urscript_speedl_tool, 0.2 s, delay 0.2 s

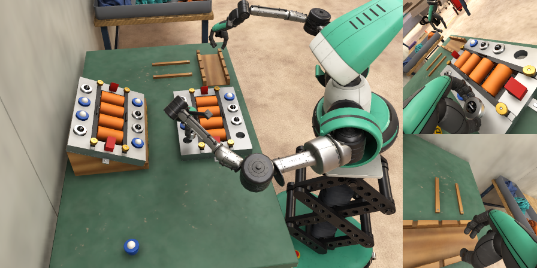R 80 922 1545, 0 100 0, -88 0 48, 27, tips 14 25 124, 24 68 126, 6 67 126, -10 40 65, -21 39 59. L -42 964 1011, 1 100 0, -23 0 -97, 39, tips 15 -19 124, 24 -73 125, 7 -73 125, -10 -42 56, -22 -42 51. Base. Camera 1061, 0 70 72, 100 0 0

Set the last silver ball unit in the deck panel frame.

speedl(in_tool([0.000, 0.000, 0.000, 0.00, 0.00, 0.00]), a=5) # right
rq_move(183) # right
set_thumb([0.000, 0.000, 0.000]) # right
set_index([0.000, 0.000, 0.000]) # right
set_middle([0.000, 0.000, 0.000]) # right
set_ring([0.000, 0.000, 0.000]) # right
set_little([0.000, 0.000, 0.000]) # right
speedl(in_tool([-0.002, -0.004, 0.005, 0.00, 0.00, 0.00]), a=5) # left
rq_move(191) # left
set_thumb([0.000, 0.000, 0.000]) # left
set_index([0.000, 0.000, 0.000]) # left
set_middle([0.000, 0.000, 0.000]) # left
set_ring([0.000, 0.000, 0.000]) # left
set_little([0.000, 0.000, 0.000]) # left
set_base([0.000, 0.000, 0.00])
